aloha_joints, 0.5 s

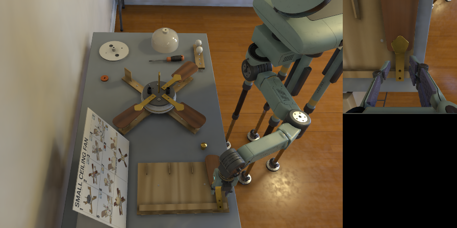R joints -88 94 83 80 87 98 117, 627 434 841, 0 0 -100, -94 34 0, 45. Torso joints 586. Base. Camera 1072 823 2042, -27 -54 -79, -92 39 5
[-1.527, 1.643, 1.441, 1.402, 1.525, 1.707, 2.039, 0.38, 0.586, 0.000, 0.000, 0.000]

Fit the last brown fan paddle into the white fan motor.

[-1.531, 1.613, 1.466, 1.411, 1.546, 1.676, 2.033, 0.38, 0.586, 0.000, 0.000, 0.000]
